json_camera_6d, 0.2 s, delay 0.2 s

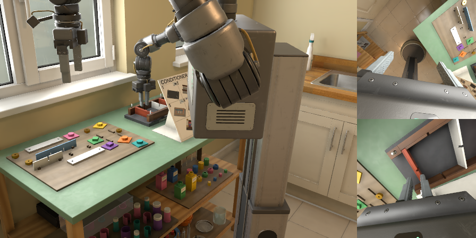R -175 -80 1737, -2 92 39, 83 -20 53, 20. L -286 -127 917, -2 92 38, -2 -38 92, 110. Base. Camera 693, 2 -92 -38
{"right": {"position": [-0.175, -0.080, 1.737], "rotation": [-0.564, -0.334, 0.755, 0.825, -0.205, 0.526], "gripper": 0.020}, "left": {"position": [-0.286, -0.127, 0.917], "rotation": [-1.000, -0.011, -0.029, -0.023, -0.384, 0.923], "gripper": 0.110}, "base": [0.000, 0.000, 0.000]}

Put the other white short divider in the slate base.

{"right": {"position": [-0.244, -0.041, 1.643], "rotation": [-0.316, -0.372, 0.873, 0.949, -0.104, 0.299], "gripper": 0.020}, "left": {"position": [-0.286, -0.127, 0.917], "rotation": [-1.000, -0.011, -0.029, -0.023, -0.384, 0.923], "gripper": 0.110}, "base": [0.000, 0.000, 0.000]}
